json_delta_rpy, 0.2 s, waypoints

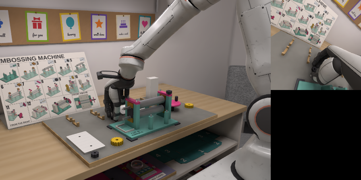R 638 99 39, 3 0 -100, 96 -27 2, 26, tips 21 43 176, 34 90 178, 9 91 178, -14 57 93, -30 55 84. Base. Camera -160 634 415, 75 -61 -27, -63 -78 2

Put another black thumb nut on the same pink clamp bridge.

{"arm": {"position": {"x": 0.0, "y": -0.4, "z": -0.3}, "thumb": {"thumb_x": 0.0, "thumb_y": 0.9, "thumb_z": 0.0}, "index": {"index_x": -0.5, "index_y": -1.5, "index_z": 0.0}, "middle": {"middle_x": 0.0, "middle_y": -2.0, "middle_z": -0.5}, "ring": {"ring_x": -0.1, "ring_y": 0.3, "ring_z": -0.3}, "little": {"little_x": -0.3, "little_y": 0.0, "little_z": 0.2}}}
